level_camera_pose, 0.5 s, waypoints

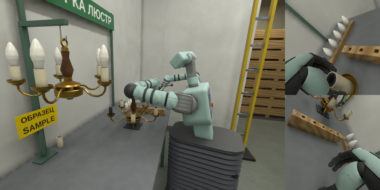R 203 378 1499, 0 100 0, -83 0 -55, 46, tips 13 10 105, 20 68 105, 5 68 106. L 32 345 1164, 0 100 2, 74 1 -67, 42, tips 12 -12 105, 20 -67 105, 5 -67 105. Base. Camera 498, 0 24 97, 100 -2 0
R551594625500600500417500445046t500500500i500500500m500500500 L508586541500600502574501433042t500500500i500500500m500500500 B500500500

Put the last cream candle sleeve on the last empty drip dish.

Rt500499500 L506577541500600501575501434047t500503500i500497500m500497500
